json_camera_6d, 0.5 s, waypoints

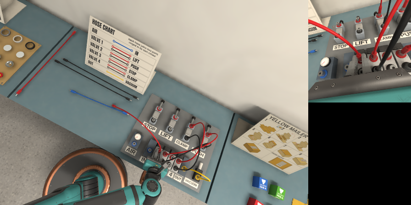R 26 265 854, 20 -47 86, 90 43 2, 14. Base. Camera 961, 17 -30 -94
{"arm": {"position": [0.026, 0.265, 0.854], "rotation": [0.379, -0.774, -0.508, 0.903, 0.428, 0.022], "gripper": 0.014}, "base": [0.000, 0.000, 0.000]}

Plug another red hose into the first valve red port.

{"arm": {"position": [0.026, 0.266, 0.853], "rotation": [0.384, -0.770, -0.509, 0.902, 0.430, 0.031], "gripper": 0.026}, "base": [0.000, 0.000, 0.000]}
